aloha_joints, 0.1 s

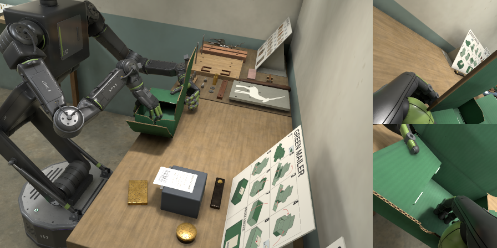R joints 47 22 -58 114 30 -101 60, 434 -45 843, -15 0 -99, 99 8 -15, 73, tips 15 3 125, 21 92 125, 4 89 125, -12 85 122, -27 84 111. L joints 32 24 -22 75 97 -55 22, 564 80 888, -20 -96 -21, -97 17 15, 52, tips 27 13 122, 21 -54 126, 5 -54 126, -12 -76 122, -27 -89 109. Torso joints 382. Base. Camera 776 -1059 1507, -14 83 -54, 97 23 10
[0.565, 0.424, -0.389, 1.311, 1.689, -0.967, 0.379, 0.54, 0.027, 0.013, 0.122, 0.021, -0.054, 0.126, 0.005, -0.054, 0.126, -0.012, -0.076, 0.122, -0.027, -0.089, 0.109, 0.815, 0.392, -1.011, 1.995, 0.518, -1.764, 1.055, 0.76, 0.015, 0.003, 0.125, 0.021, 0.092, 0.125, 0.004, 0.089, 0.125, -0.012, 0.085, 0.122, -0.027, 0.084, 0.111, 0.382, 0.000, 0.000, 0.000]

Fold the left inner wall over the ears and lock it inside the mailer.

[0.552, 0.422, -0.393, 1.322, 1.675, -0.953, 0.364, 0.54, 0.014, 0.012, 0.123, 0.021, -0.054, 0.126, 0.005, -0.053, 0.125, -0.012, -0.076, 0.122, -0.027, -0.089, 0.110, 0.858, 0.373, -0.971, 2.010, 0.590, -1.849, 1.050, 0.76, 0.015, 0.003, 0.124, 0.021, 0.090, 0.126, 0.004, 0.091, 0.125, -0.012, 0.090, 0.122, -0.027, 0.091, 0.109, 0.381, 0.000, 0.000, 0.000]
